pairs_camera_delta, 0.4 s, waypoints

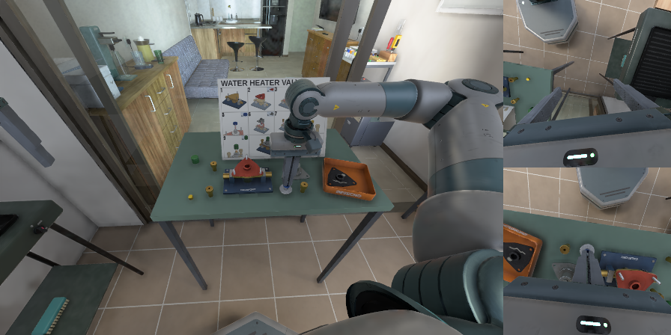R 113 42 568, 0 73 68, -100 3 -3, 4. L -476 1 340, 0 74 68, -93 25 -28, 128. Camera 467, 0 -74 -68

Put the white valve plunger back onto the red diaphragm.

R: position x=-20 y=-51 z=-33 rotation rx=-0.3 ry=-0.2 rz=-0.1 grip=-4
